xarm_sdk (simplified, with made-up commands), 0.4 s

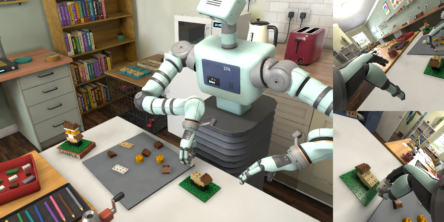R 424 81 97, -2 15 -99, 99 14 0, 27, tips 13 18 105, 17 57 105, 3 57 106. L 465 357 200, 10 -39 -91, -82 48 -30, 81, tips 13 10 103, 18 -89 104, 3 -90 105. Base. Camera 1036 581 739, -62 -62 -48, -69 72 -5
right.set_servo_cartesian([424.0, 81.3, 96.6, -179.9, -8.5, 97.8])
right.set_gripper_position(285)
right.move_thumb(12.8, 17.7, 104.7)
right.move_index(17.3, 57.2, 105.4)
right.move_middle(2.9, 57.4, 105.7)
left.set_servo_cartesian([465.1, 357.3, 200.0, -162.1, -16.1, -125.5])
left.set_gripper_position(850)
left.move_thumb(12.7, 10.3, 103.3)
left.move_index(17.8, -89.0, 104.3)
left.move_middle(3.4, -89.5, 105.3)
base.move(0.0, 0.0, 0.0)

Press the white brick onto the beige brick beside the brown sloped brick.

right.set_servo_cartesian([434.0, 130.0, 80.9, -180.0, -8.7, 87.3])
right.set_gripper_position(132)
right.move_thumb(13.7, 28.9, 101.9)
right.move_index(17.0, 49.5, 103.6)
right.move_middle(3.2, 53.1, 104.5)
left.set_servo_cartesian([465.0, 357.1, 200.0, -162.0, -16.1, -125.5])
left.move_thumb(12.7, 10.2, 103.3)
left.move_middle(3.4, -89.4, 105.3)
base.move(0.1, 0.2, 0.0)
